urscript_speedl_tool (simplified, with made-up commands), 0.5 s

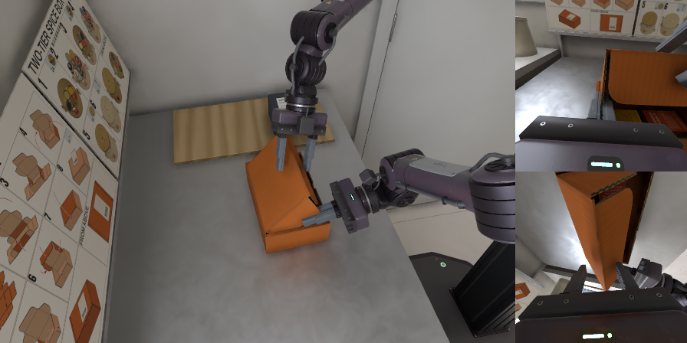R 49 619 557, -14 83 -54, 94 28 19, 54. L 74 695 463, -95 25 -19, -19 2 98, 2. Base. Camera 1653, -4 75 66, 100 5 0

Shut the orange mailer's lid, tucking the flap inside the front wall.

right: speedl(in_tool([0.001, 0.000, 0.004, 0.08, 0.00, -0.04]), a=5)
right: rq_move(201)
left: speedl(in_tool([0.000, -0.001, 0.001, -0.01, 0.00, 0.00]), a=5)
left: rq_move(254)
set_base([0.000, 0.000, 0.000])
